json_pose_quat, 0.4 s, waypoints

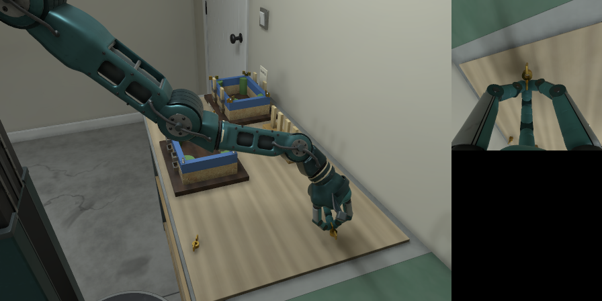R 640 -214 75, 20 -5 -98, -67 72 -17, 0, tips 0 -8 151, 8 5 152, -4 2 151. Base. Camera 202 -697 709, 26 79 -56, 95 -32 -2
{"arm": {"position": [0.640, -0.214, 0.075], "rotation": [0.083, -0.369, 0.924, -0.062], "gripper": 0.000, "thumb": [0.000, -0.008, 0.151], "index": [0.008, 0.005, 0.152], "middle": [-0.004, 0.002, 0.151]}, "base": [0.000, 0.000, 0.000]}

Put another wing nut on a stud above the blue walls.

{"arm": {"position": [0.624, -0.169, 0.092], "rotation": [0.074, -0.332, 0.939, -0.055], "gripper": 0.015, "thumb": [0.001, 0.011, 0.139], "index": [-0.015, -0.011, 0.133], "middle": [0.015, -0.009, 0.136]}}
